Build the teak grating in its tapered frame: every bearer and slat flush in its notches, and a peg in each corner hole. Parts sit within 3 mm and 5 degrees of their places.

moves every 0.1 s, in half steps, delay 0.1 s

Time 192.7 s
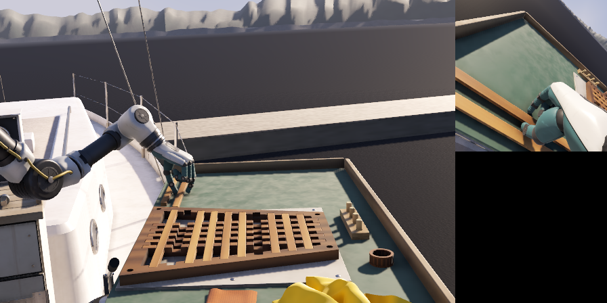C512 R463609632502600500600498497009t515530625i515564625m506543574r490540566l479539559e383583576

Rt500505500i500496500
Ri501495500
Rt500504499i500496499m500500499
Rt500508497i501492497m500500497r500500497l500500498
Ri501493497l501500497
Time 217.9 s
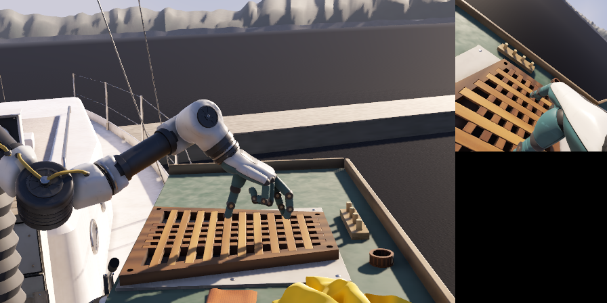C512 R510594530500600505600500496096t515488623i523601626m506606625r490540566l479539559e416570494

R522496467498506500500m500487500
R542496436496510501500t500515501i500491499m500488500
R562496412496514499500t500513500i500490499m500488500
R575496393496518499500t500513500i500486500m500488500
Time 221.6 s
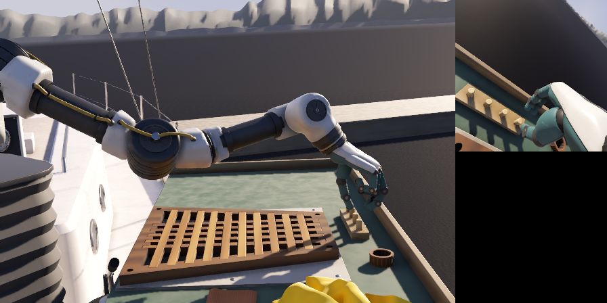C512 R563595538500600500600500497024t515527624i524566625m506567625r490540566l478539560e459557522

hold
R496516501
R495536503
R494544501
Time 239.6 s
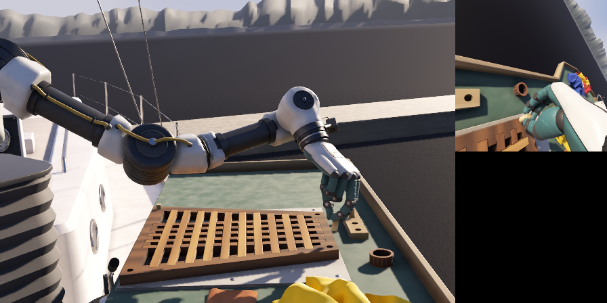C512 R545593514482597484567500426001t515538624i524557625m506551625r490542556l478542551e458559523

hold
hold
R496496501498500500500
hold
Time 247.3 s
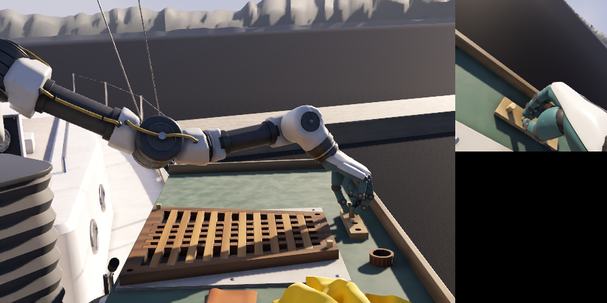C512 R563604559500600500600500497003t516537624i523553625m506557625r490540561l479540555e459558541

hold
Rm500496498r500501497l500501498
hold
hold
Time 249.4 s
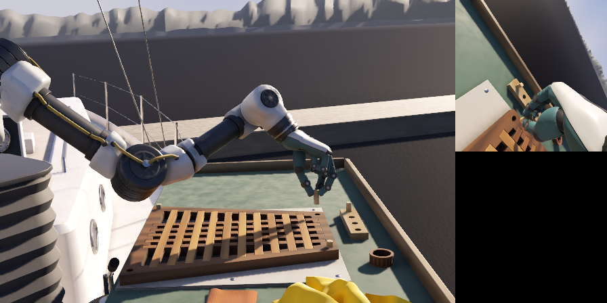C512 R543595559506596472599499515003t515537624i523552625m506557625r490542556l478542551e449572531

R497520505
R497506507500500498500
R495500507502500498500
R496496503514500499500
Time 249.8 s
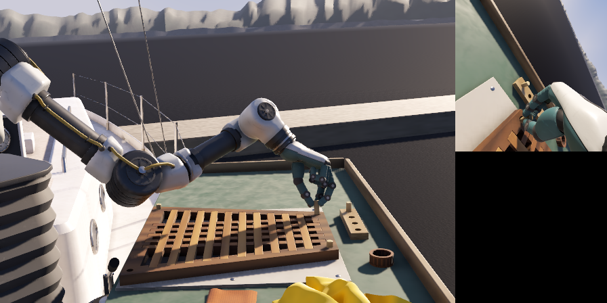C512 R543599560508595470599496515003t515537624i523552625m506557625r490542556l478542551e448574532

R498494492527500503500
R499494486536500505500
R499498484536500505500
R498502488527500505500
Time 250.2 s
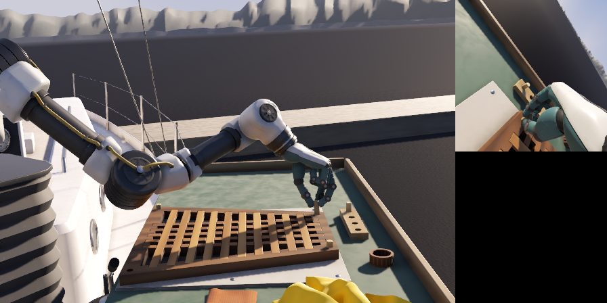C512 R543599559506599487599496515002t515537624i523552625m506557625r490542556l478542551e449572520

R498504492517500503500
R498506498
R498508498
R498510498
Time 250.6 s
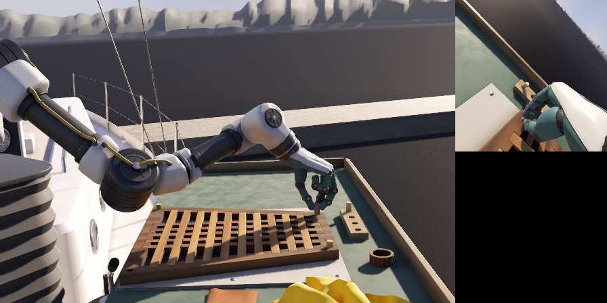C512 R543601558505600497599495514002t515537624i523552625m506557625r490542556l478542551e449570515

R498508498
hold
R496500501
hold
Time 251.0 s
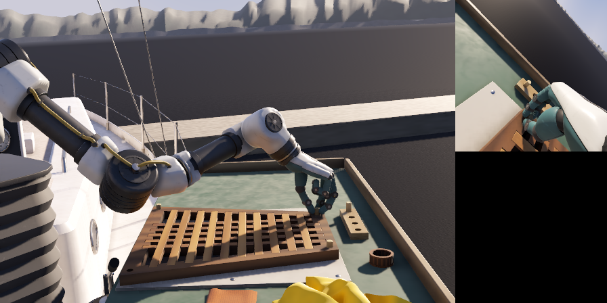C512 R544603558505600497599496514002t515537624i523552625m506557625r490542556l478542551e448571515

Rt499505499m500495498r500501500
hold
Rt500503500i500499500m500497499
Rt500500499i500499500m499500500r500499500
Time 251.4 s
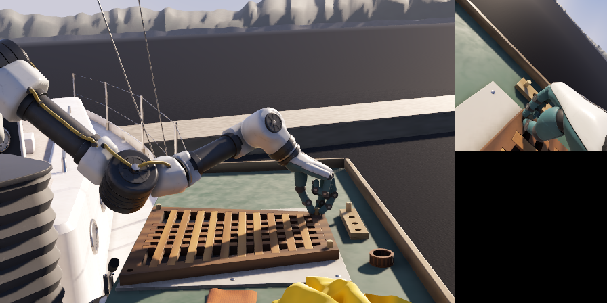C512 R543603558505600497599496514002t515537624i523552625m506557625r490543556l478542551e448571516

Rt500498500i500502500m500502500r500499500
Rt500495500i500504500m500504500
Rt500490500i501514500m501509499r500499502l500499501
R498496500t500488501i500516500m501509500r500499504l501497503
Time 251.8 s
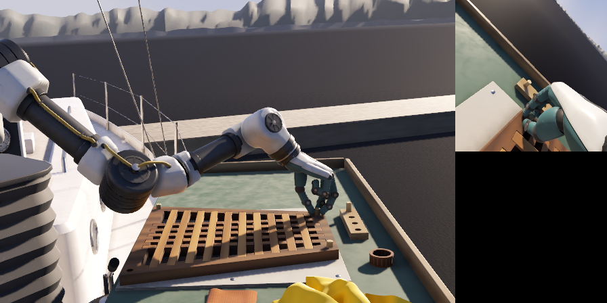C512 R543603558505600497599496514007t515536623i523555625m506560625r490542556l478542551e448571516

R498488500t500487501i500511500m500506500l501498505
R498476500t501489501i500503500m500501500r500499507
R507462505502498500500t501496500m500499500r500499505l500500502
R525450513502496502500t500503500r500499505l500501503
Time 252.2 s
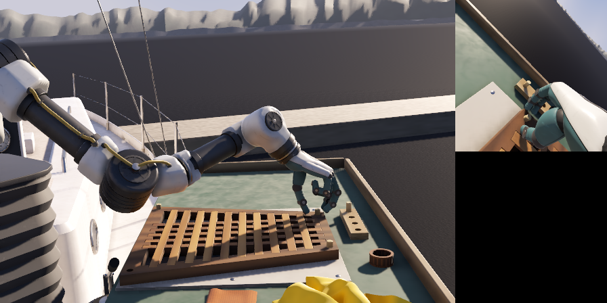C512 R544601558505600497599496514030t515522624i524567625m506567625r490540562l479539556e449570516

R547456523503494504500t500506500r500500502
R564470534503492504500l500500503
R571488541503492504500r500500501
R567492538501492504500
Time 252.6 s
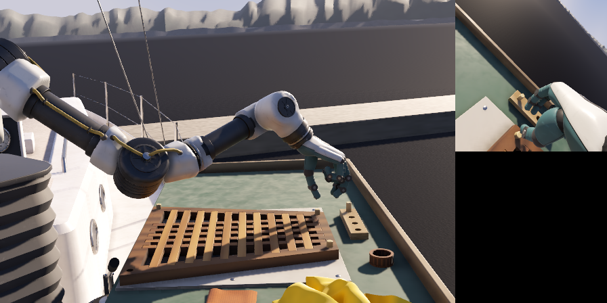C512 R553594563502600500598498519025t515527624i524566625m506566625r490540566l478540558e456563532

R555494532500492502500
R532494518l501500501
hold
R498496498500500498500
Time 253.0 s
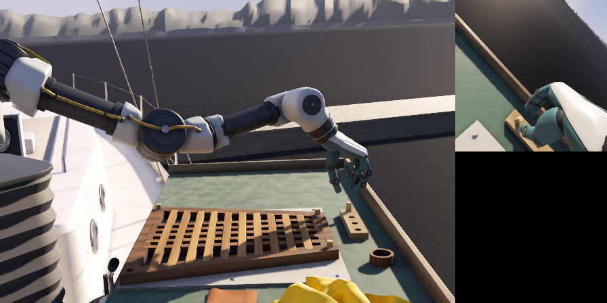C512 R563594569500600500597500523024t515527624i524566625m506566625r490540566l479539559e461553544

hold
R496496499
R496506499500500500500
R496524499
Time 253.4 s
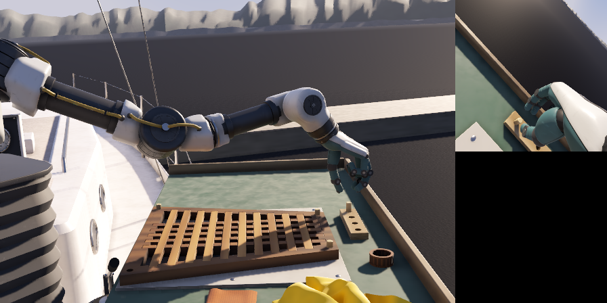C512 R563594568501600500597499523024t515527624i524566625m506566625r490540566l479539560e461553544

R496538499
R496538499
R496526501500500500500
R494514501
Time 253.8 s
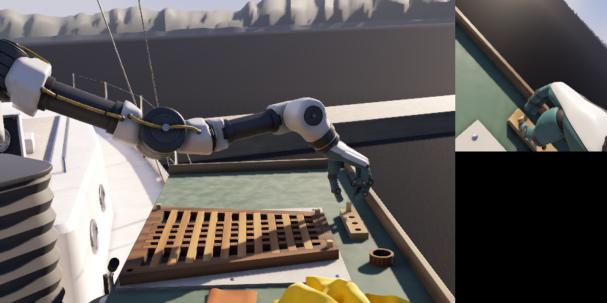C512 R563601568500600500597500523024t515527624i524566625m506566625r490540566l479539560e461554546

R494506501
hold
hold
hold
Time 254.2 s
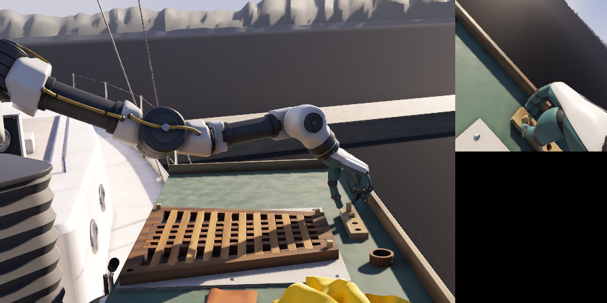C512 R563603569500600500597500523024t515527624i524566625m506566625r490540566l479539560e461554546

hold
hold
R495494497
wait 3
Rt500504500i500496500m500495500
hold
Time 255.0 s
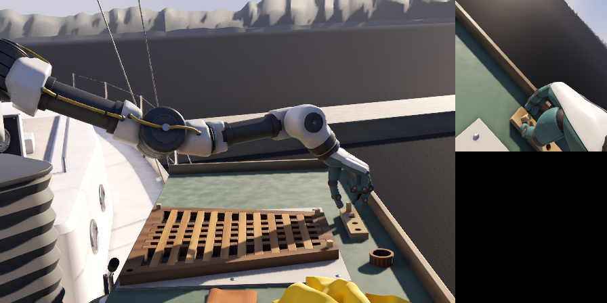C512 R563603568500600500597500523024t515527624i524566625m506566625r490540566l479539560e461554546

Rt500504500i500496500m500495500
Rt499504500i500496500m500495500
Rt499504500i500496500m500495500
Rt500504500i500496500m500495500
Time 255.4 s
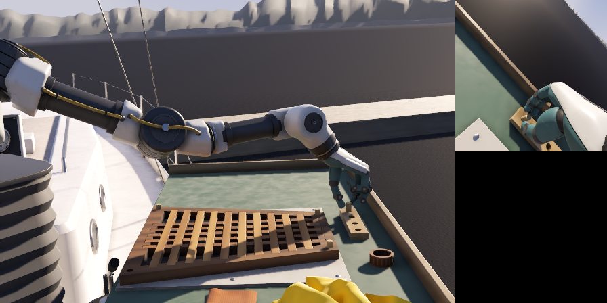C512 R563603568500600500597500523013t515532624i524561625m506560625r490540566l479539560e461554546

Rt500504500i500495500m500495500
Rt500504500i500496500m500495500
Rt500504500i500495500m500495500
Rt500502499i499499499m500499499
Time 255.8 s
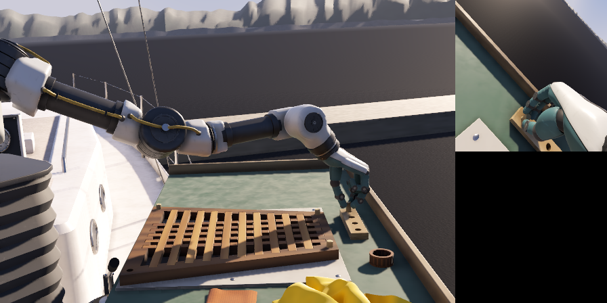C512 R563603568500600500597500523005t515535625i524557626m506554626r490540566l479539560e461554546

Rt501507498i499498499m500498498r500501498l500500498
Rt501509497i499497499m500498498r500500497
Rl501500497
Ri499494498m499496498r500500497
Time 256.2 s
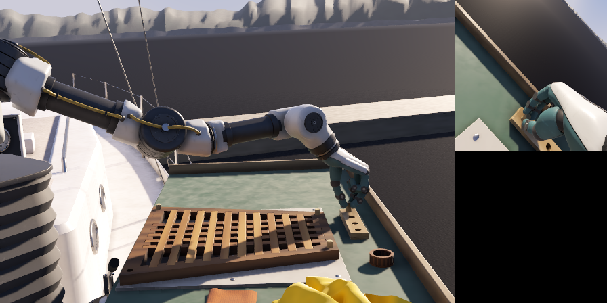C512 R563603568500600500597500523003t515537624i524557626m507554625r490540564l479539558e461554546

Rr500500497l501500497
Rr500500497
Rt501508498m500498500r500500497l500500498
Rm500499500r500500497l500500498
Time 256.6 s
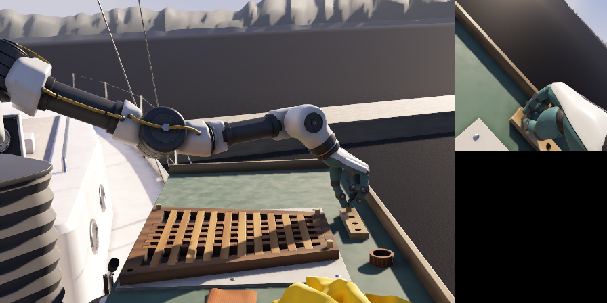C512 R563603568500600500597500523002t515537624i524556625m506552624r490540561l479539555e461554546

hold
Ri498494498r500501497l500501498
hold
hold
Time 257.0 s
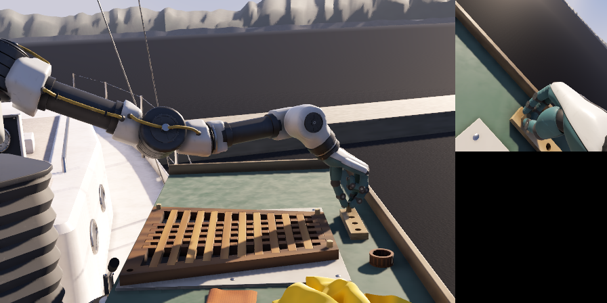C512 R563603568500600500597500523001t515538624i524557626m506552624r490540558l479540553e461554546

R494482499r499501499l500501499
R492466500
R480450500502500498500
R464446503502502498500m501500500r500502499l500501499
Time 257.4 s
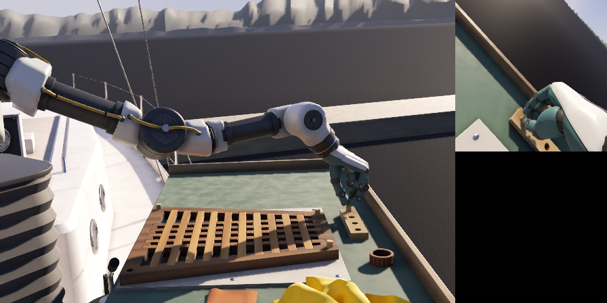C512 R563600568500600500597500523001t515538624i524557626m506552624r490541557l478541552e460556544

R446454505501502496500
R430468508501502494500
R416486509502502491500
R402492511502504489500
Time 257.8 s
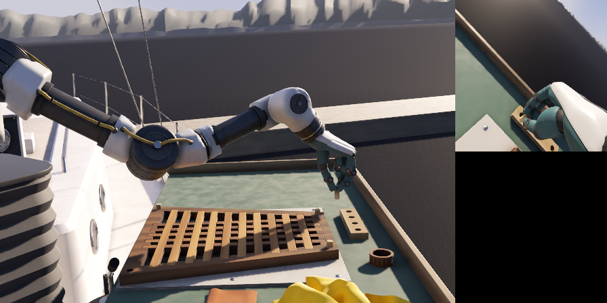C512 R553592570504600501598496522002t515538624i524557626m506552625r490543556l478542551e454567531

R386496513502504489500
R373496517504504489500
R367498516504504487500
R369498516504504487500
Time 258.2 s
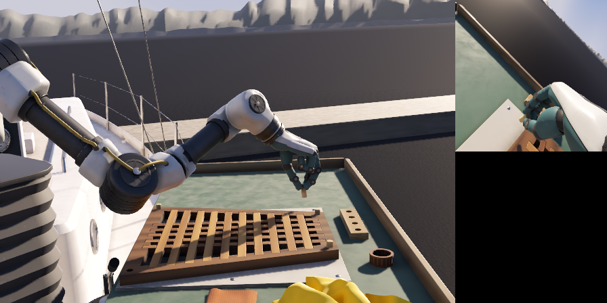C512 R532592572513599503597487519002t515538624i524557626m506552625r490543556l478542551e443576515

R369500518502504487500
R369500518502504487500
R369500520502504487500
R381500516502504489500
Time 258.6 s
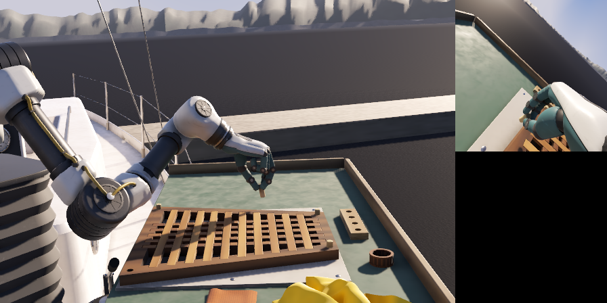C512 R507592575522598503596478516002t515538624i524557626m506552625r490543556l478542551e427587513

R405498513502504491500
R438498508
R471500506
hold
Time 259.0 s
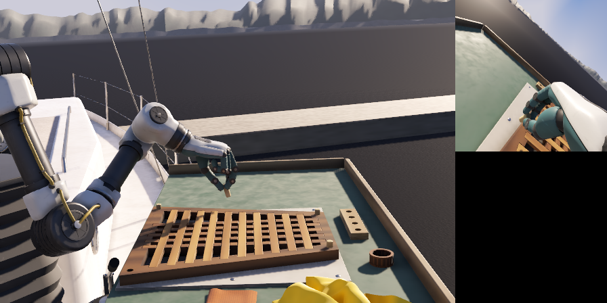C512 R491592578527596504595473513002t515538624i524557626m506552625r490543556l478542551e412595519

R498498502500500500500
hold
R498496502
hold
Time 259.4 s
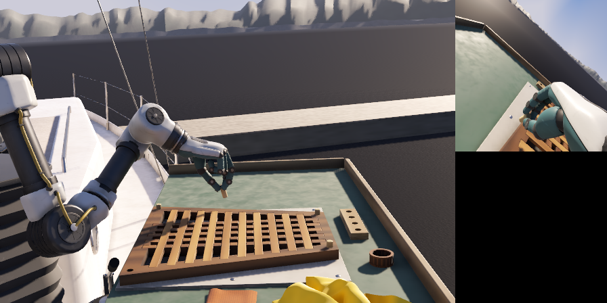C512 R491592578527596504595473513002t515538624i524557626m506552625r490543556l478542551e412595520

B499501494
B498503483
B497506469
R494496501 B495509457
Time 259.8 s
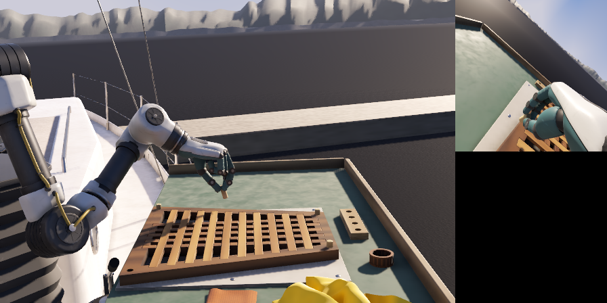C512 R491592573527596503596473510002t515538624i524557626m506552625r490543556l478542551e409595517

B494511446
Rt502507497i498492497 B493513437
B492515429
B491516423
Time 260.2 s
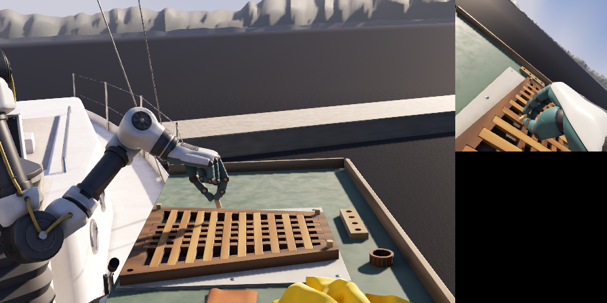C512 R485592552527596499596473495002t515538624i524557626m506552625r490543556l478542551e394595509

B491517420
B491517419
B492516421
B492515424
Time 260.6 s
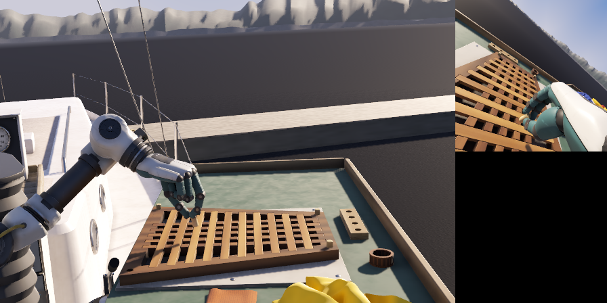C512 R472592523526596493592473473002t515538624i524557626m506552624r490543556l478542551e374595502

B492515428
B493514436
B494511446
B495509456
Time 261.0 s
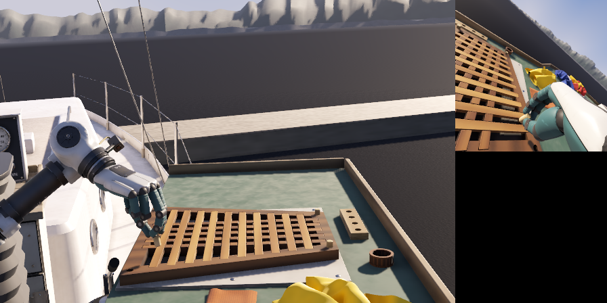C512 R456592501525596488585473455002t515538624i524557626m506552624r490543556l478542551e357595500

B496506469
B498504482
hold
hold
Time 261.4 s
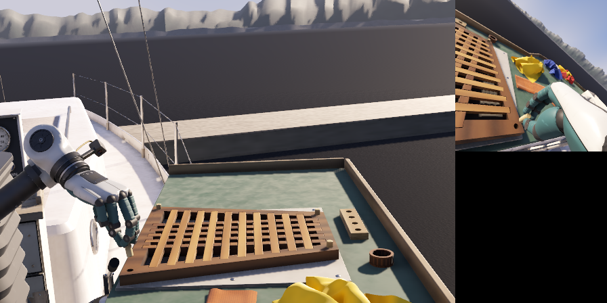C512 R449592493524596486581473449002t515538624i524557626m506552624r490543556l478542551e351595500

hold
hold
hold
R496516501501498496500
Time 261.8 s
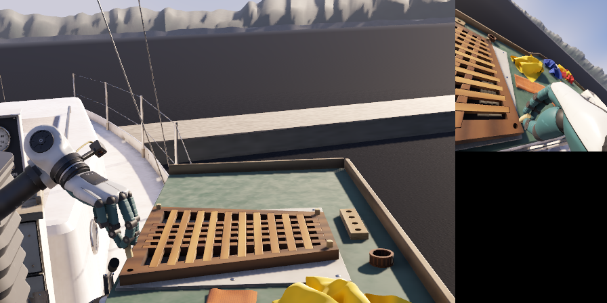C512 R449592494523596486581473449002t515538624i524557626m506552624r490543556l478542551e351595500

R496534499502496491500
R495538497
R498520500
R497506505
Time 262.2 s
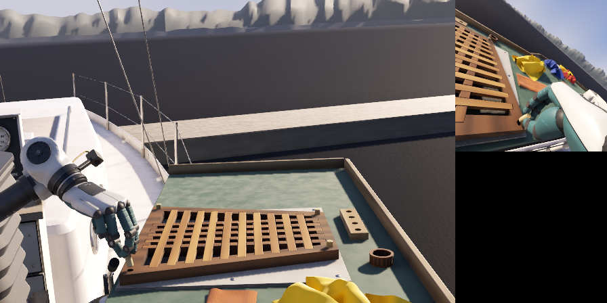C512 R449598493527595487581470450002t515538624i524557626m506552624r490543556l478542551e345595497

R493502507500500502500
R497500505506500511500
R506498499513500522500
R513498495518500529500
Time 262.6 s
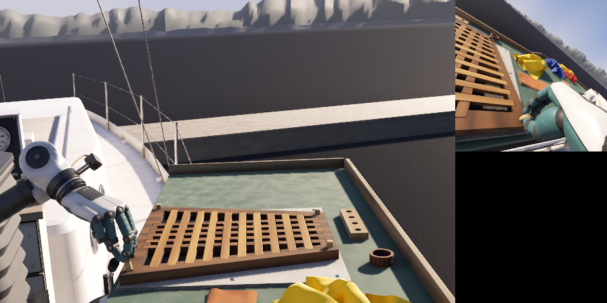C512 R448599494523597490582475449002t515538624i524557626m506552624r490543556l478542551e348594496

R513498493518500531500
R509502496515500524500
R506504499509500516500
R502508502
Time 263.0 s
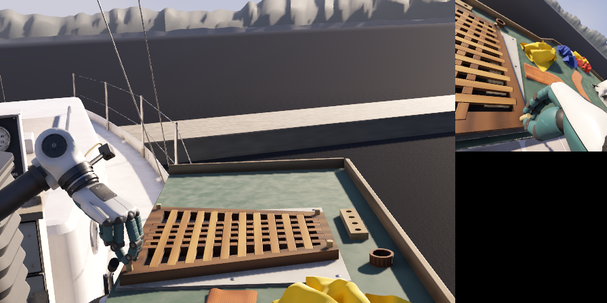C512 R450600492506600501585495448002t515538624i524557626m506552624r490543556l478542551e357590490

R500508502
R500510502
R500508502
hold
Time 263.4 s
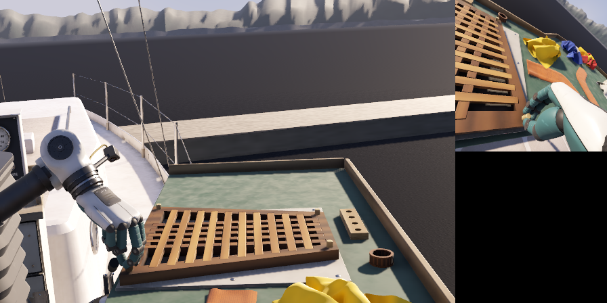C512 R450602492504600502585498448002t515538624i524557626m506552624r490543556l478542551e357590490

R498500502t502507499i499493498m500501501
hold
hold
hold
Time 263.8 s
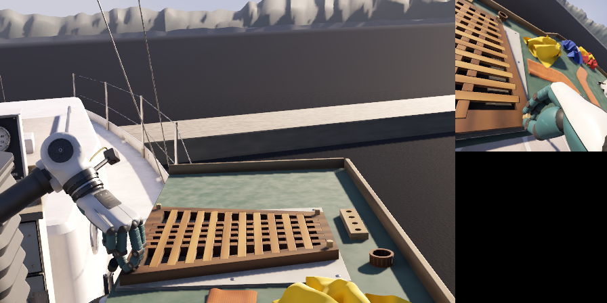C512 R450602492504600502585498448002t515538624i525557626m506553625r490543556l478542551e356590490

hold
R500498502
R505498503
hold
R503498504
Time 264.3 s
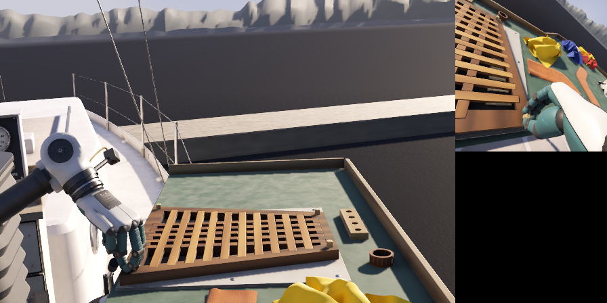C512 R450602492504600502585497448002t515538625i525556626m506553625r490543556l478542551e357591490

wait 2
R500500502t501504499i499496499
Rt500501500i500499500
Rt500498500i500502500m500502500
R502498502t500496500i500504500m500504500
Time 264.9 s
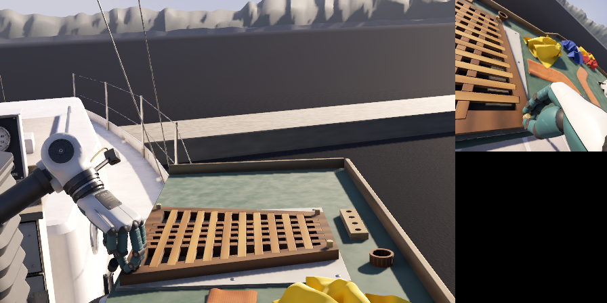C512 R450603492504600502585497448003t515537625i525557626m506552625r490543556l478542551e356591490

Rt500491500i500509500m500512500r500499502l500499501
R500494502t500477499i499519499m500521499r500497503l501498503
R499482504t501466498i499524499m500523500r500498506l501498506
R498464502t501474498m500521500r500499504l500499504
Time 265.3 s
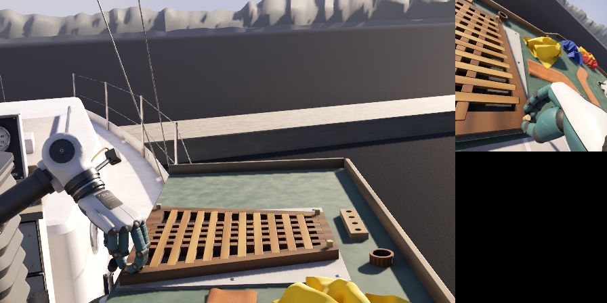C512 R451602492504600502585498448031t515523625i525570626m506568625r490541558l478541553e357590490

R498440502t500490500r500500503
R500416502t499502500r500500502l500500502
R501398504t499505501r500500502
R500390502r500500502
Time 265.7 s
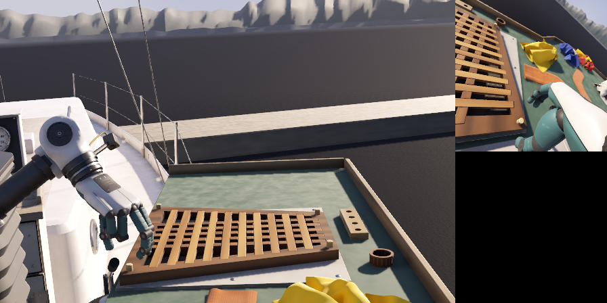C512 R450590492504600502585497448062t515507624i524584625m506584625r490540563l478540557e364586486

R498402502r500500502l500500502
R498422502r500500502
R499454504r500500502
Rl501499501
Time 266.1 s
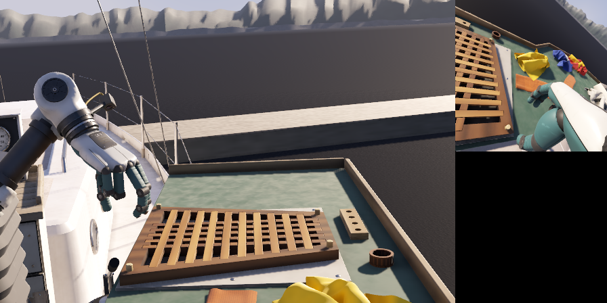C512 R450574492504600502585497447060t514509624i524585625m506584625r490540565l478540559e373581484

hold
hold
hold
hold
